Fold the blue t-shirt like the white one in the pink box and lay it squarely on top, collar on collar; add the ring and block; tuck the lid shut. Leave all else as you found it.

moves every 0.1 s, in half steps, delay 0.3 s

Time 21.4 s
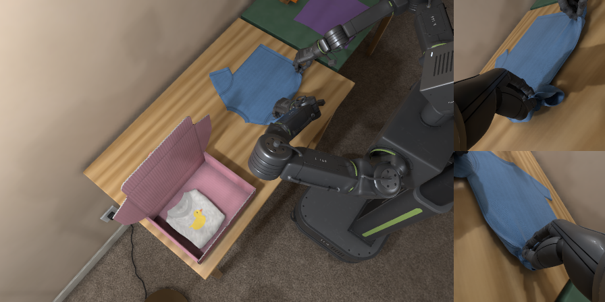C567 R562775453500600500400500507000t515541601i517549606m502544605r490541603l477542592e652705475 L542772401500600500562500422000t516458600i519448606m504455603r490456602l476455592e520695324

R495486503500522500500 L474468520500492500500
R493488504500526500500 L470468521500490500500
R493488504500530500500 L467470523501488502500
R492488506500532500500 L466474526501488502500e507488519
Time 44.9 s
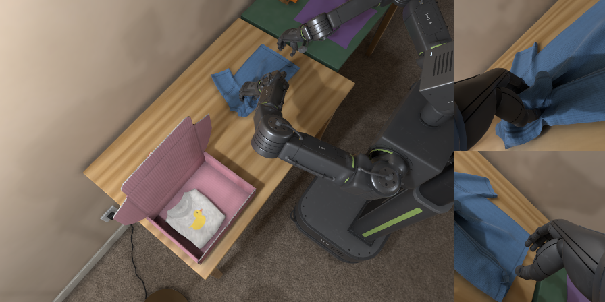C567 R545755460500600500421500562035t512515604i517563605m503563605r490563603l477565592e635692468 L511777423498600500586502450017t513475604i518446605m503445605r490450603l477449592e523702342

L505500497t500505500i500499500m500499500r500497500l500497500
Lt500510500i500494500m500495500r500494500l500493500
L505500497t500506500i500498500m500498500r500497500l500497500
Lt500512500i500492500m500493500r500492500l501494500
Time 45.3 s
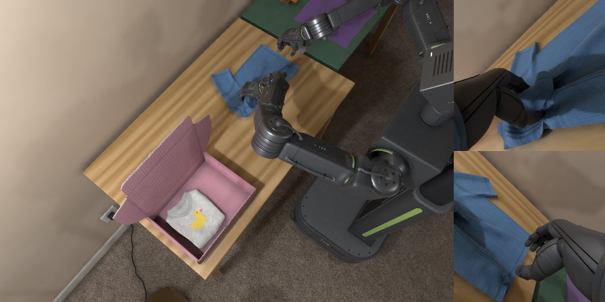C567 R545755460500600500421500562035t512515604i517563605m503563605r490563603l477565592e635692468 L511778422498600500587502450031t513483604i518439605m503439605r490439603l476437592e523702342

L504500496t500506500i500497500m500497500r500497500l500498500
Lt501510500i500493500m500493500r500493499l500493500
L504498496t501506500i500497500m500497500r500497499l500497500
Lt501510499i500492500m500492500r500492500l501495500
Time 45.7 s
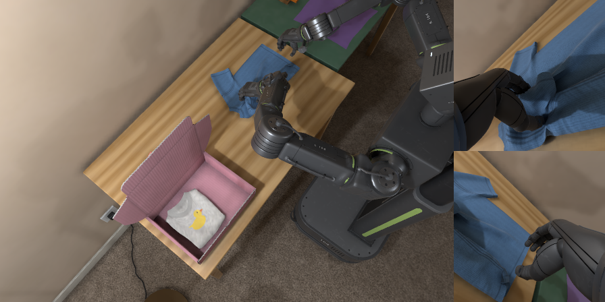C567 R545755460500600500421500562035t512515604i517563605m503563605r490563603l477565592e635692468 L512778422498600500586502450044t512491604i518434605m503434605r490433603l477432592e523702342

Lt500506499i500496500m500496500r500497500
L503500496t500509499i500493500m500493500r500493500l500495499
L504500496t500505500i500496500r500496500l500495498
Lt500507500i500494500m500493500r500493500l500494498
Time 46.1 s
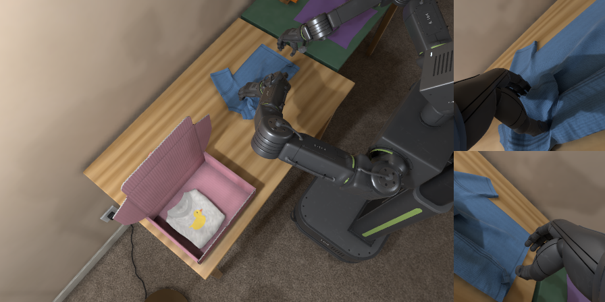C567 R545755460500600500421500562035t512515604i517563605m503563605r490563603l477565592e635692468 L512777422498600500586502450059t513500604i518427605m503427605r490427602l477426592e523702341

L505498497t500504500m500496500r500496500
Lt500505499i500494500m500494500r500494500l499494497
L505500497
Lt500502500
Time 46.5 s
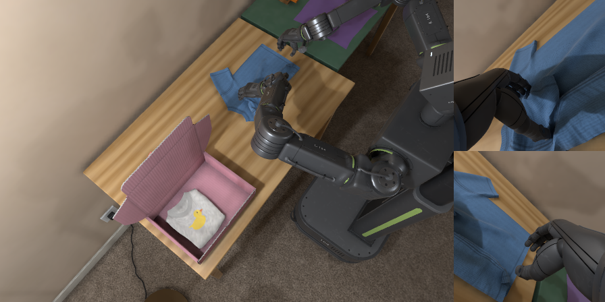C567 R545755460500600500421500562035t512515604i517563605m503563605r490563603l477565592e635692468 L513778421498600501587502450074t513507604i518421606m503421605r490420602l477421590e523702341

Lt500500501
L501496497t500498501
L501492497t500497501
L501482497t500497501
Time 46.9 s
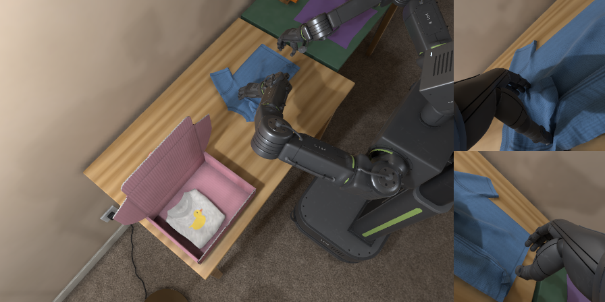C567 R545755460500600500421500562035t512515604i517563605m503563605r490563603l477565592e635692468 L513778421498600500587502450080t513510603i518416606m503416605r489415602l477419589e523702341

L502472499t500497501
L500458500e504474496
L500448500t500498500
L501444497
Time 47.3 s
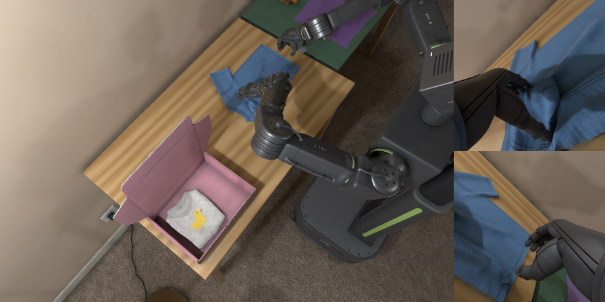C567 R545755460500600500421500562035t512515604i517563605m503563605r490563603l477565592e635692468 L513775421498600500586502450078t513507604i518416606m503416605r489415602l477419589e523700340

L501446497
L501452497
L502460499
L502474499
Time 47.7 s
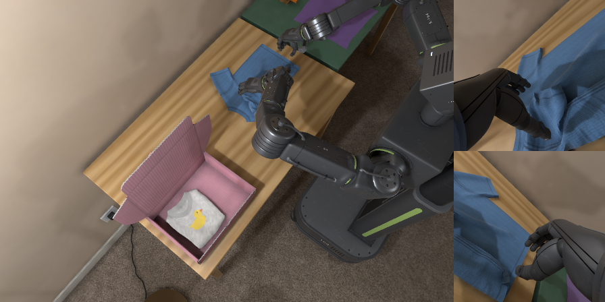C567 R545755460500600500421500562035t512515604i517563605m503563605r490563603l477565592e635692468 L513767421498600501586502450076t513505605i518416606m503416605r489415602l477419589e523695338

hold
hold
L502498499
hold
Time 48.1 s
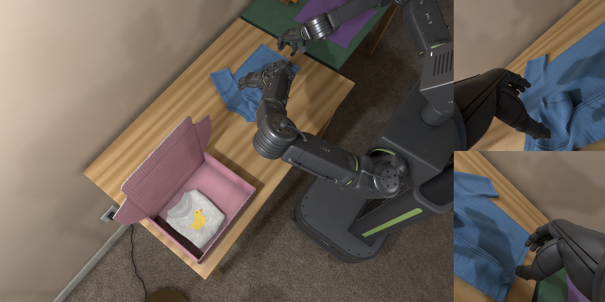C567 R545755460500600500421500562035t512515604i517563605m503563605r490563603l477565592e635692468 L513761421498600501586502450076t513505604i518416606m503416605r489415602l477419589e524693337

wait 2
B502500495
B509498481
B517496465
B522494456
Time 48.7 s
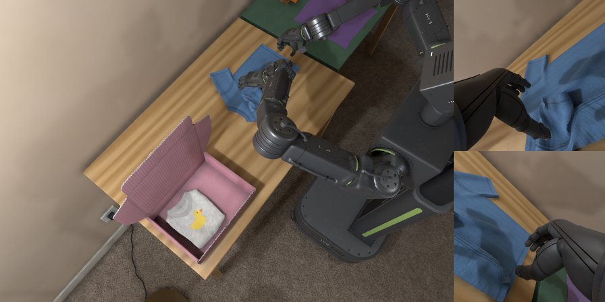C567 R546754461500600500422500562035t512515604i517563605m503563605r490563603l477565592e635692468 L514760422498600501586502449076t513505604i518416606m503416605r489415602l477419589e524692338

B520495459
B513497473
hold
hold
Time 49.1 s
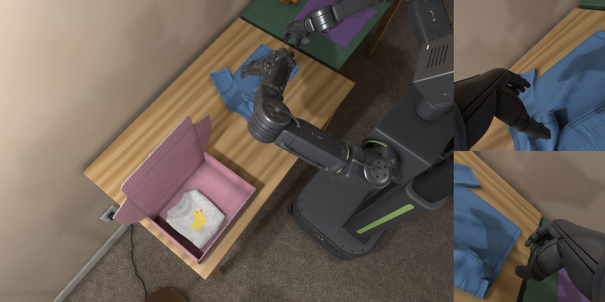C567 R553755476500600500428500570035t512515604i517563605m503563605r490563603l477565592e644692475 L517761440498600501581502441076t513505604i518416606m503416605r489415602l477419589e518693358

hold
hold
hold
hold
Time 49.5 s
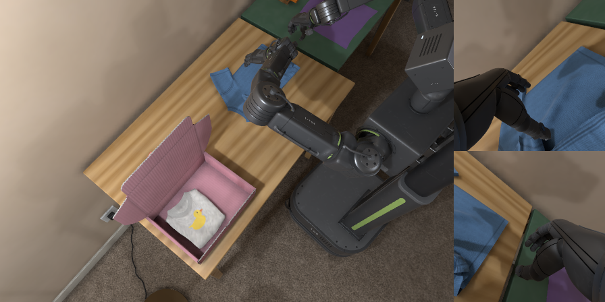C567 R556754479500600500430500572035t512515604i517563605m503563605r490563603l477565592e646691475 L519760445498600501579502439076t513505604i518416606m503416605r489415602l477419589e518692361

L501498497
hold
hold
hold
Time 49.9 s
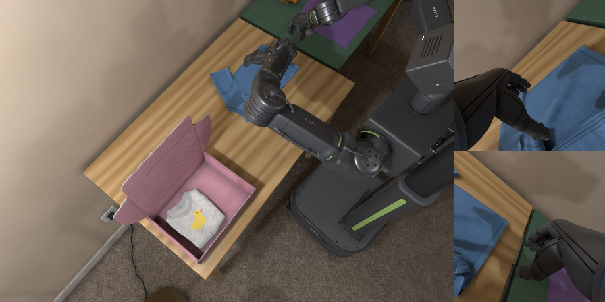C567 R556755480500600500430500572035t512515604i517563605m503563605r490563603l477565592e645692475 L519761446498600501579502439076t513505604i518416606m503416605r489415602l477419589e518692361

R494500501500502500500t501502500m500499500r500498500l500498500 L491498500t500498500i499501500r500503500l500499500
R487500504500506500500t501510498i500496499m500497499r500496500l500496500 L479498502500498500500t500490501i499504501m501503500r500505500l500501501
R479502506500508500500t500503500i500498500m500497500r500497500l500499500 L468498503500496500500t500497500i500502500m501502500r500501500
R472502507500510500500t500505499i500498500r500498500l500498500 L462500505500494500500t500496500i500503500m500505500r500505500l500504502
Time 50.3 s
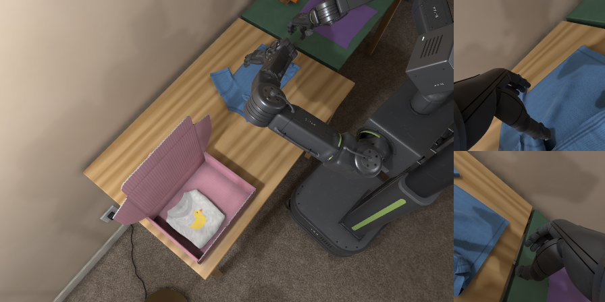C567 R556755480500600500431500572035t512516604i517563605m503563605r490563603l477565592e645692475 L519761446498600501579502439076t513505604i518416606m503416605r490416602l477418589e518693361

R469504509500512500500t502518495i500491499m500494499 L458500505500494500500i500502499m500505500l500502501
R467506510500514500500t500499500i500500501m500499500l500498500 L453500505500494500500t500496500i500503500m500505500l500503501
R467508510500514500500t501510498i500494499m500496499 L449500505500494500500i500503500m500505500r500504500
R465510511501514502500t499490503i500503501m500502501 L447500506500494500500t499496500i500504500m500505500r500505500l500504501
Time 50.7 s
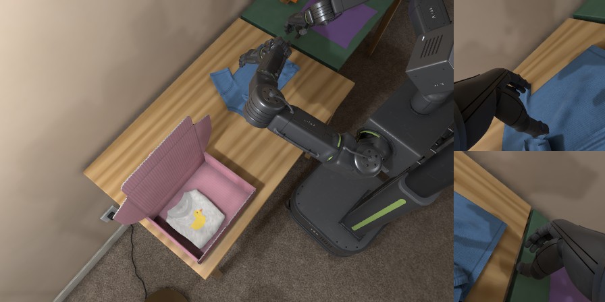C567 R551755481500600500435500576020t513525603i517559605m503559605r490560603l477562592e640692474 L512761447498600500581501441065t513499605i518421606m503421605r490422602l477422591e517694361

R464510509503514501500 L445500507500492500500t499496500m500505500
R462514510503516501500 L445500507502492499500i500503500m500505500r500505500l500504500e501512511
R462514510500518500500i500501500 L445502505502492499500t500497500i500504500m500504500e502512513
R464516509500518500500 L445504505500492500500t500497500i500504500m500505500r500505500l500504500
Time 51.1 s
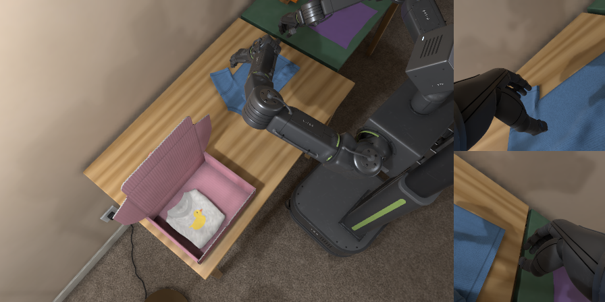C567 R544757484500600500443500582024t513522604i517558606m503559606r490560603l477561592e632694472 L501761448499600500583501445055t512494605i517425606m504428605r490427602l477427592e517697361

R465518506500518500500 L445504505500492500500t500496500i500504500
R465518506501520502500 L446504504500492500500i500504500m500505500r500505500l500505500
R467520505501522502500 L448508504500492500500t500496500i500505500
R469522504501520502500 L452514502500492500500t500496500i500504500m500505500r500505500l500505500
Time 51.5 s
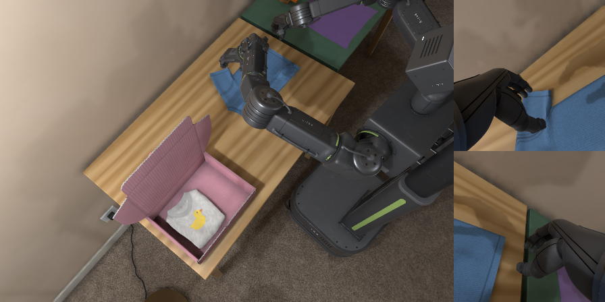C567 R537760485501600500452501587026t513520605i517559605m503559606r490560603l477561592e623697469 L492762449500600500586500449047t512491605i517429606m504433605r490432602l477431592e517699363

R472524503502520499500 L454518503500490500500t500496500i500505500
R474524502502518499500 L459522503501490502500t500496500i500505500m500505500r500505500l500504500
R478524500501516502500 L463522503501492502500t500495500i500506500
R479522499501514502500 L467522501501492502500t500495500i500505500
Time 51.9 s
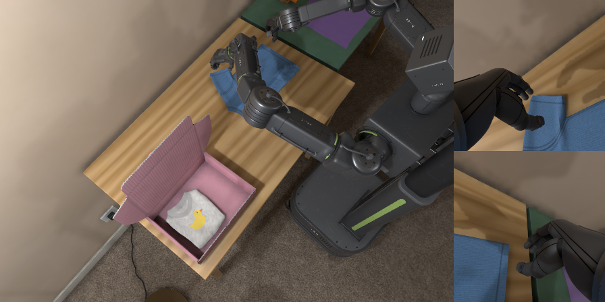C567 R531764487500600499463501593026t513520605i518559605m503559606r490560603l477561592e614701465 L482764450501600500588499453037t512486605i517435606m504438605r490437602l477436592e517703366

R484520499501514502500 L473520500t501490498i500506499m500503499
R486516498500512500500 L478518500501494502500t500498500i500501500m499500500
L486512498m500499500
hold
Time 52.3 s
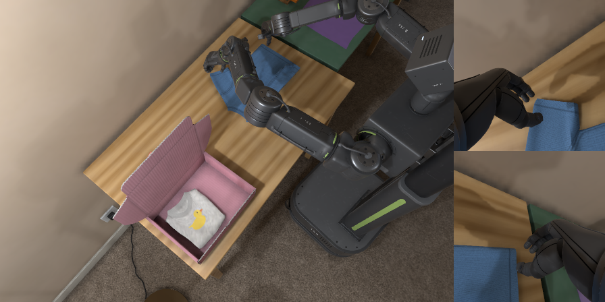C567 R527769487500600500473500596026t513520605i518559605m503559606r490560603l477561592e608705461 L476769451500600500590500457025t513480604i517442605m504442605r490441602l477439592e518708369

R502500499
hold
hold
hold
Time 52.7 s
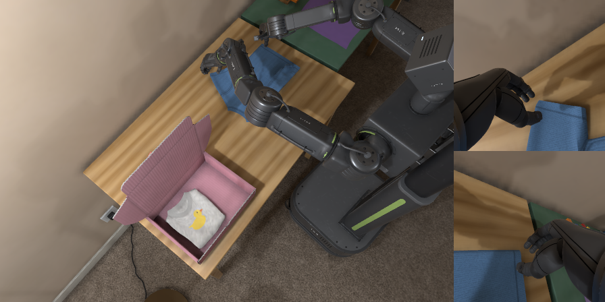C567 R526770487500600500476501597026t513520605i518559605m503559606r490560603l477561592e606707459 L474770451500600500591500459026t512480605i517441606m504441605r490441602l477439592e519710370

hold
R504498500
L504496500
hold
R503498501
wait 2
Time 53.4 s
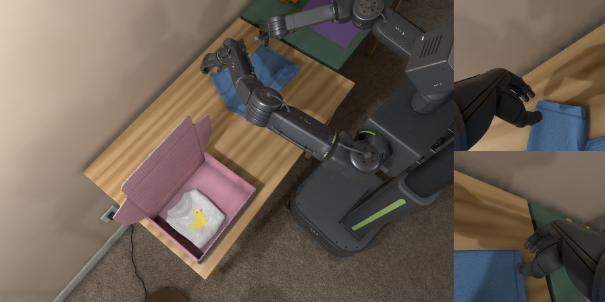C567 R526770487500600500476500597026t513520605i518559605m503559606r490560603l477561592e606707459 L474770451500600500591500459026t512480605i517441606m504441605r490441602l477439592e519709370

hold
R504502498 L504498498500506500500
R504504498 L504498498500514500500
R502506499 L504500498500522500500
R501508497 L504500498499526498500
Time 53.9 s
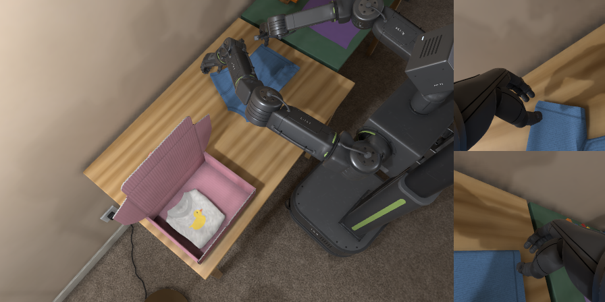C567 R526770487500600500476500597026t513520605i518559605m503559606r490560603l477561592e606707459 L474770451500600500591500458026t512480605i517441606m504441605r490441602l477439592e519709370

R501510497 L504502498499530498500
R501512497 L504502498500534500500e493504490
R502512499497500499500 L504504498500536500500
R502512499 L504504500500536500500
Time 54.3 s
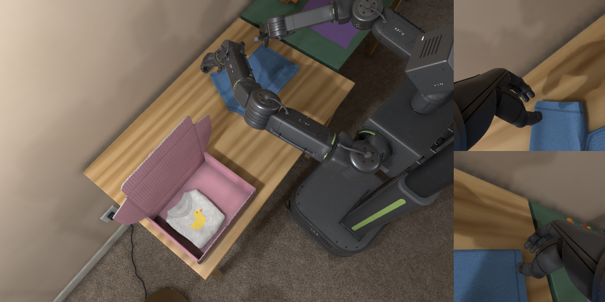C567 R526772487500600500476501597026t513520605i518559605m503559606r490560603l477561592e606708459 L474770451500600499583499445026t512480605i517441606m504441605r490441602l477439592e517710367

R502512499 L506508499499538498500
R502514499 L506510499500538500500
R504514498 L505512497500538500500
R504512498 L508514498500536500500
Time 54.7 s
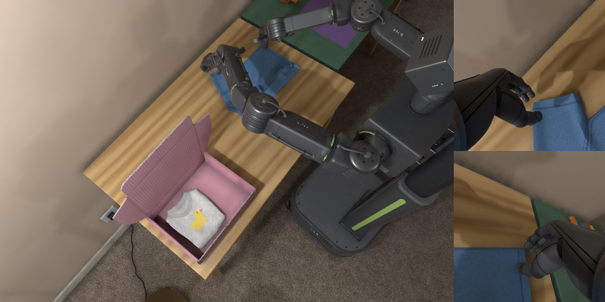C567 R526775487501600498476502597026t513520605i518559605m503559606r490560603l477561592e605710459 L475772451501600499569499427026t512480605i517441606m504441605r490441602l477439592e516712365

R504510498 L508514498500532500500
R502510499 L508516498500530500500
R502508499 L505520497500526500500
R502506499 L507524496500522500500
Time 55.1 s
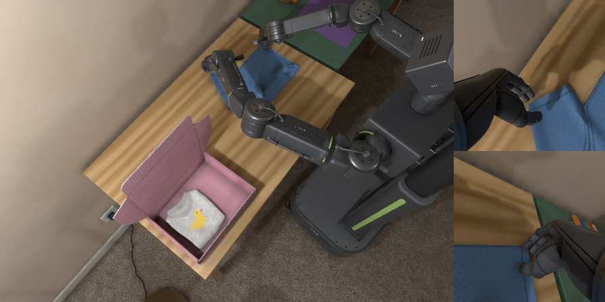C567 R526778487501600498476502597026t513520605i518559605m503559606r490560603l477561592e605711459 L476775451500600499548499412026t512480605i517441606m504441605r490441602l477439592e515716363

L505518497
hold
hold
hold
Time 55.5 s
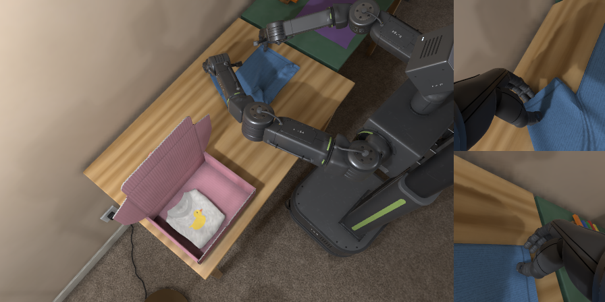C567 R526778487501600499476502597026t512520605i517559605m503559606r490560603l477561592e605712458 L476778451500600499538499407026t512480605i517441606m504441605r490441602l477439592e515720363

R503504496t500506500i500495500m500494500r500494500l500495500 L504502498t500494500i500506500m500504501r500505500l500505500
R504504494 L504502496
R504504494t500506500i500495500m500494500r500494500l500495500 L505502493t500494500i500506500m500504501r500505500l500505500
R504504494t500506500i500495500m500494500r500494500l500494500 L504504491499500498500t500494500i500506500m500505500r500505500l500505500
R504504494t500506500i500495500m500494500r500494500l500494500 L505504493t500495500i500506500m500505500r500505500l500505500
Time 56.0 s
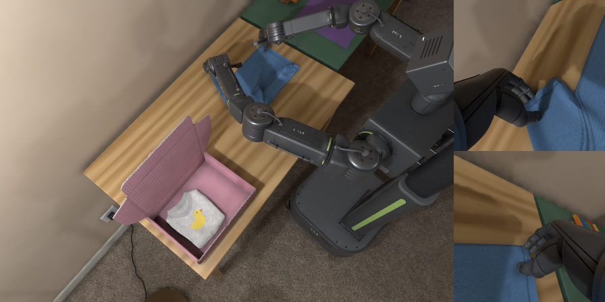C567 R526778486500600498476502597019t512523605i517556605m503555606r490555603l477557592e605712458 L476778451500600499537499407019t512476605i517445606m504444605r490445602l477442592e514720363

R505506493t500506500i500495500m500494500r500494499l500494500 L505504493t500494500i500507500m500505500r500505500l500505500
R505506493t500507499i500494500m500494499r500494499l500494500 L505502493t500494499i500507499m500505500r500505500l500505500
Rt500507499i500494500m500493499r500494500l500494500 L504502491t500494499i500507499m500505500r500505500l500505500
R504506494t500507500i500494500m500494500l501494500 L504504491t500494500i500507499m500505500r500506500l500505500
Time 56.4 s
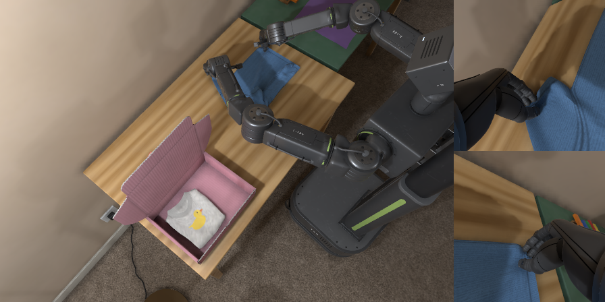C567 R526778485500600498476502597008t512528605i517550606m503548606r490548602l476550592e605712459 L477778450501600499537499407007t512471605i517452606m504450605r490450602l477448592e514720361

R504506494t500506500i500494499m500495500r500495500l501494500 Lm500505500r500506500l500505500
R504506494t500507499i500493498m500495499r500495500l501495500 L504504494t501492499i500504499m500505500r500506500l500505500
Rt500507498i500495498m501496498 L503504496t501497498i500502499m500506499r500505499l500505500
Rt501511496i499492497m501495497 Lt501494498i500505499m500502499l500504500
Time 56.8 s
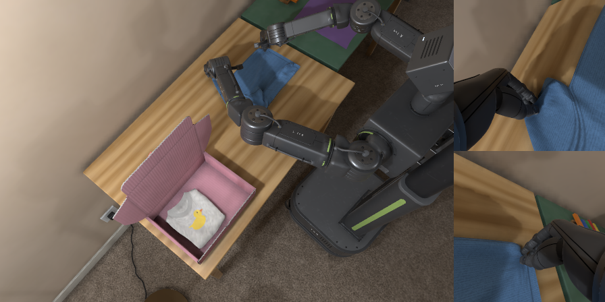C567 R526778484500600499476501597000t512534606i518545606m503543607r490542602l477543592e605711459 L477778449501600499537499407001t512469606i518456606m504454606r490457603l477454592e513719360

Rt501516495i499490497m501494497 Lt501488496i499508497m500502498
Lt501482495i499509497m500503498
Rt501515495 Lt502481494i499510496
hold
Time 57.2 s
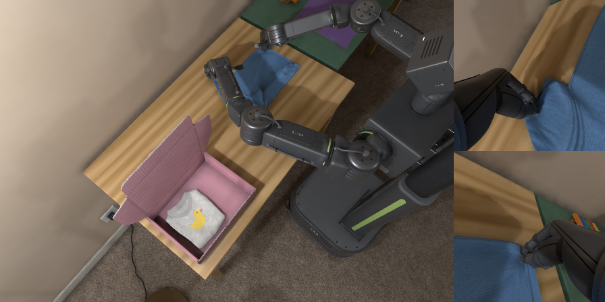C567 R526778484500600499476501597000t512534605i518545606m503543607r490538603l477540592e605711459 L477778448501600499537499407001t512469606i518456606m503456606r489462602l477460592e513719359

Rt501515494i499490496 L502504499
hold
Rm501493497
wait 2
R504500498500498500500 L504498498500498500500
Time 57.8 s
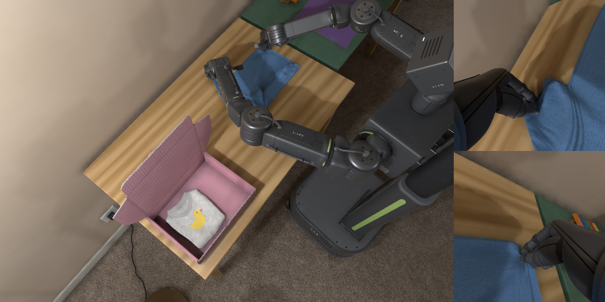C567 R526778484500600499476501597000t512535605i519545606m502543607r490538602l477540592e605711459 L477778448501600499537498407000t512468606i519456606m503456606r489462602l477460592e513719359

R504496498500496500500 L505490497501496502500
R504490498503492501500 L508482494501494502500
R505484497503490501500 L512474492503492501500
R507482496503488501500 L514470488503490501500e495470489
R507484496501486502500 L514468488503488501500
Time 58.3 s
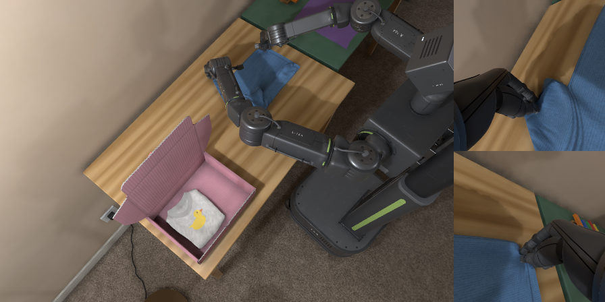C567 R526778484501600499473501596000t512535605i519545606m502543607r490538602l477540592e606710460 L478777448500600499539499408000t513467606i519456606m503456606r490462602l477460592e512718358

R507486496500486500500 L514472488500488500500
R507490496500486500500 L515474490500488500500
R507492496500488500500 L515478490500490500500
R506494495500490500500 L513480491500492500500
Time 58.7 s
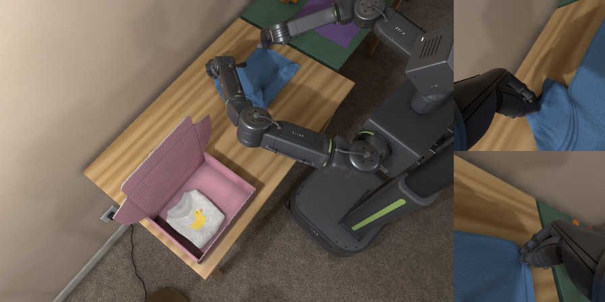C567 R527775483500600500466500594000t513535605i519545606m502543607r490538602l477540592e609708462 L480772446500600501545500411000t513467606i519456606m503456606r490462602l477460592e511712355

Rt501515495 L510488493
hold
hold
hold
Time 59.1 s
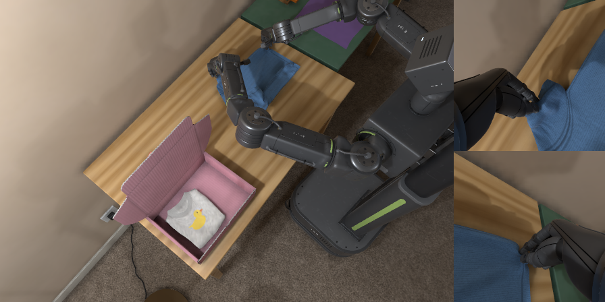C567 R528774483500600500460500592000t513535605i519545606m502543607r490538602l477540592e611706463 L482768445500600500550500413000t513467606i519456606m503456606r490462602l477460592e511709352

hold
R504498498501494502500 L509492496501496502500
R505496497501490502500 L513486491501492502500
R509494496504486503500 L518480487504488503500
R511494495504484503500 L521476485504486503500
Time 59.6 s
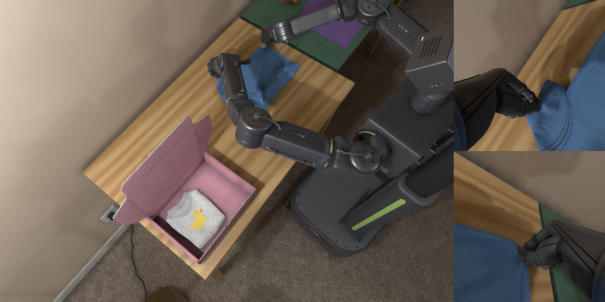C567 R528774483500600500459500591000t513535605i519545606m502543607r490538602l477540592e611706463 L482768445500600500550500414000t513467606i519456606m503456606r490462602l477460592e511709352

R511494495504480503500 L525476483504484503500
R510494493504478503500 L526478480504482503500
R510494493504476503500 L529480477504480504500
R512494492504476504500 L532480475506478504500
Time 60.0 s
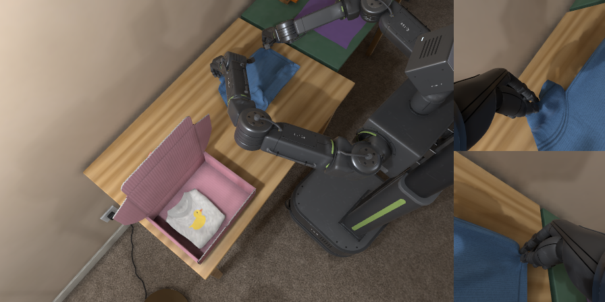C567 R529773482498600503448497586000t513535605i519545606m502543607r490538602l477540592e614705465 L486764442498600503559503419000t512467606i519456606m503456606r490462602l477460592e510705349

R513496491504474504500 L538482472507476505500
R513496491505474506500e524490513 L539484471505476506500e500480487
R513496491507472505500 L543488470506474508500
R515496490508472507500 L542490468506474508500
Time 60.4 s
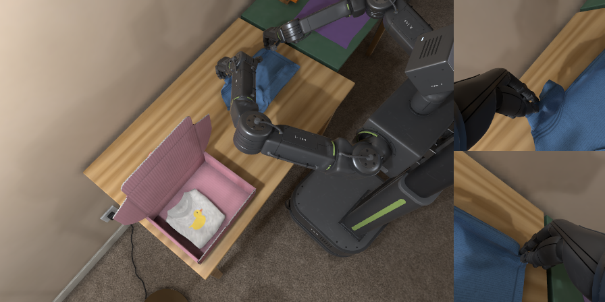C567 R531772481495600505436493576000t513535605i519545606m502543607r490538602l477540592e619703468 L491761437494600506569508428000t512467606i519456606m503456606r490462602l477460592e510702344

R515498490506472508500 L544496467507474510500
R515500490506472508500 L544502467507476510500
R515502490506472508500 L545508469507476510500
R517502489507472510500 L545514469504476509500e502500513
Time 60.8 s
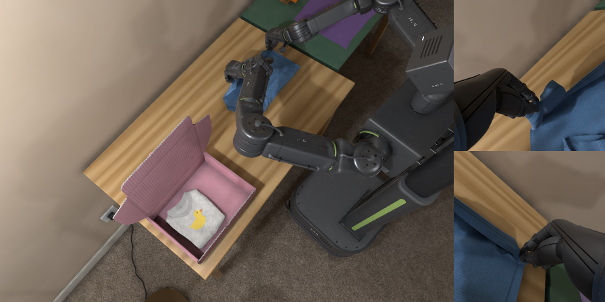C567 R533772479491599508425487565000t513535605i519545606m502543607r490538602l477540592e624702471 L497759432488599509578514439000t512466605i519456606m503456606r490462602l477460592e510699341

R517504489505472511500 L541516471504476509500e505488520
R515506490505472511500 L539518471504478509500e510482529
R513508491505474511500 L537518475504480509500e513476536
R512506492505476511500 L533522477503482510500e518470545
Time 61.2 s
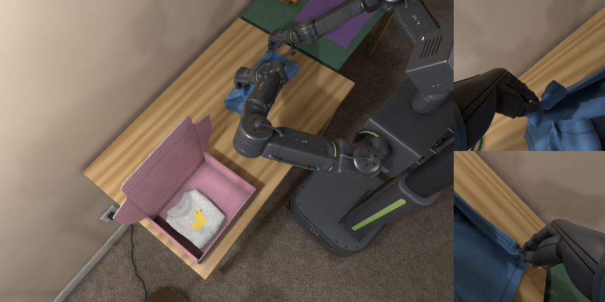C567 R535772478483598510416480550000t513535605i519545606m502543607r490538602l477540592e630703474 L505762427481598510585522452000t512466605i519456606m503456606r490462602l477460592e510699342

R512506492504478512500 L530524479503484510500e527458554
R511508495503480510500 L528526479502484508500e535450561
R511508495503482510500e529536513 L524524481502486508500e540452563
R509508496502482508500e526538512 L521522483501486506500e542460562
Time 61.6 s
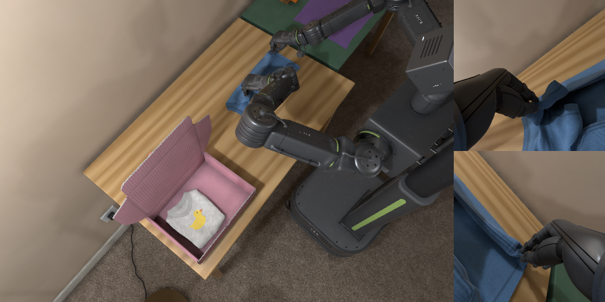C567 R536774476475596510411473536000t513535605i519545606m502543607r490538602l477540592e636706477 L511766423474596511589528463000t511466605i519456606m503456606r490462602l477460592e513694349

R509508496502484508500 L518522487501488506500e537470555
R507508496502486508500 L514518488503490505500e534480550
L509512491e523488533
R502502499501496502500 Le510498515
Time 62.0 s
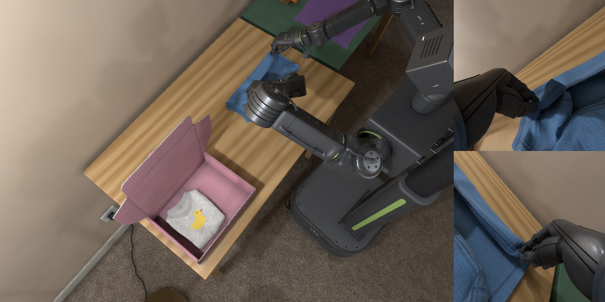C567 R538775475469595508409468525000t513535605i519545606m502543607r490538602l477540592e641712479 L514770420469595510590533471000t511466605i519456606m503456606r490462602l477460592e520686360

hold
R501498497
hold
hold
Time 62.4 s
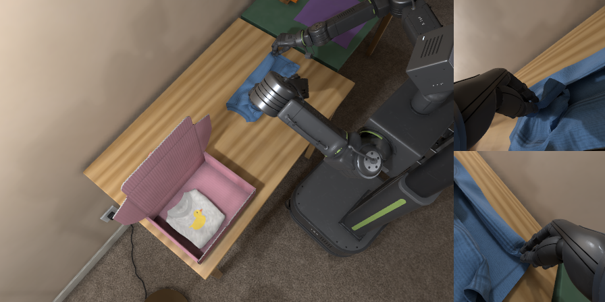C567 R538776475467594508408466521000t513535605i519545606m502543607r490538602l477540592e642713479 L515772419467594510590534474000t511466605i519456606m503456606r490462602l477460592e523684364

hold
R499498498
hold
hold
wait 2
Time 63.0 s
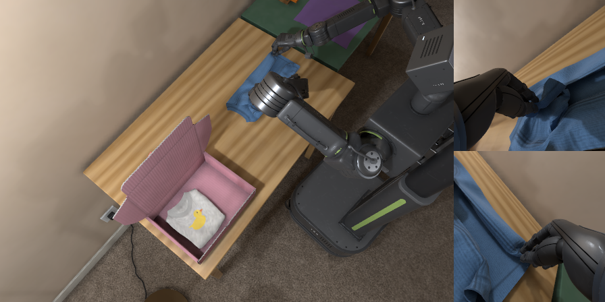C567 R538776475467594508408466521000t513535605i519545606m502543607r490538602l477540592e642713479 L515772419467594510590534474000t511466605i519456606m503456606r490462602l477460592e523684364

R501500497499500498500 L504500498499500498500
R501500497499500494500 L505502497497500495500
R503500496497500490500 L504502496497500490500
R503500496499500489500 L504502496496500488500
R504500496498500487500t501510496i498493497m501496497r500503500l499502500e481482494 L506500495498500487500t502489496i498507497m500502498r500497501l500498500
R504500496497500486500t500505498i498495498m501498498r500504500l499504500 L507500496497500486500t502495498i498503498m500501499r500495501l500497500
